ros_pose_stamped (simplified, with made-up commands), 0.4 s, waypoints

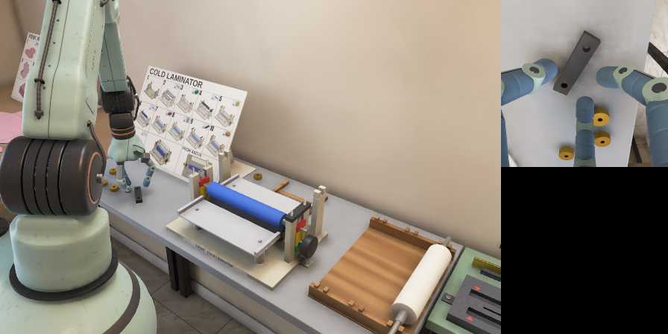R 289 297 42, 0 0 -100, -83 56 0, 35, tips 0 -36 146, 18 10 146, -18 11 147. Base. Camera -254 -571 644, 67 55 -49, 63 -77 0
pose: {position: {x: 0.2885, y: 0.2975, z: 0.0423}, orientation: {x: 0.469, y: -0.883, z: -0.001, w: 0.001}}
gripper: {position: 0.0352}
thumb: {thumb_x: 0.0000, thumb_y: -0.0355, thumb_z: 0.1464}
index: {index_x: 0.0177, index_y: 0.0103, index_z: 0.1463}
middle: {middle_x: -0.0177, middle_y: 0.0109, middle_z: 0.1467}
base: {forward: 0.0000, left: 0.0000, turn_left: 0.000}

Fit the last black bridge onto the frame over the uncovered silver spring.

pose: {position: {x: 0.2897, y: 0.2972, z: 0.0168}, orientation: {x: 0.466, y: -0.885, z: -0.002, w: 0.003}}
thumb: {thumb_x: 0.0000, thumb_y: -0.0352, thumb_z: 0.1461}
index: {index_x: 0.0178, index_y: 0.0103, index_z: 0.1463}
middle: {middle_x: -0.0181, middle_y: 0.0114, middle_z: 0.1467}
base: {forward: 0.0003, left: 0.0002, turn_left: 0.001}
